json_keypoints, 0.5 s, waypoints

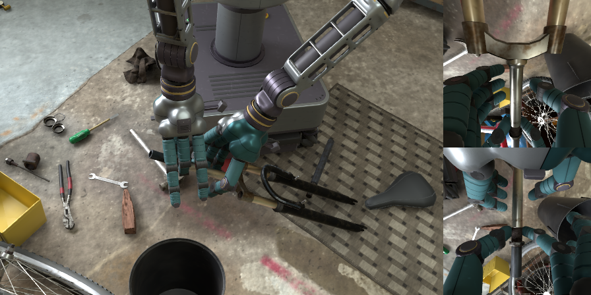R 559 -296 362, 15 0 -99, 99 3 15, 17, tips 0 -25 231, 37 125 232, 0 21 234, -37 139 226. L 571 -212 288, 9 -50 -86, 99 -1 11, 59, tips 0 45 232, 37 -41 234, 0 -42 235, -37 -41 234. Camera 1372 -420 1402, -62 18 -76, 20 98 7
{"right": {"points": [540.4, -296.0, 480.6, 540.6, -296.5, 359.2, 577.2, -295.4, 364.9], "thumb": [0.0, -24.5, 231.1], "index": [36.8, 124.5, 231.7], "middle": [0.0, 20.8, 233.7], "ring": [-36.8, 139.1, 226.2]}, "left": {"points": [560.2, -152.2, 391.4, 609.9, -212.5, 292.2, 531.7, -211.9, 283.8], "thumb": [0.0, 44.7, 231.9], "index": [36.8, -41.0, 234.2], "middle": [0.0, -42.3, 235.0], "ring": [-36.8, -41.3, 234.2]}}

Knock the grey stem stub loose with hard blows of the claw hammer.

{"right": {"points": [537.3, -310.8, 455.6, 545.0, -311.0, 335.3, 567.0, -310.2, 338.8], "thumb": [0.0, -7.4, 224.7], "index": [36.9, 124.3, 231.8], "middle": [0.0, -5.8, 222.1], "ring": [-36.9, 142.2, 224.1]}, "left": {"points": [556.5, -120.9, 431.4, 606.4, -181.0, 332.2, 528.0, -180.5, 323.8], "thumb": [0.0, 45.3, 231.8], "index": [36.9, -41.5, 234.0], "middle": [0.0, -42.7, 234.9], "ring": [-36.9, -41.8, 234.1]}}
